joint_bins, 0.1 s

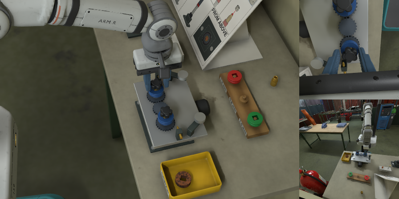R joints -11 22 95 0 63 -85, 578 102 118, 0 0 -100, -99 -10 0, 38. Torso joints 427. Camera 457 -642 1072, 8 59 -81, 99 -14 0

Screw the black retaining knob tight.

128 128 128 128 128 128 46 128
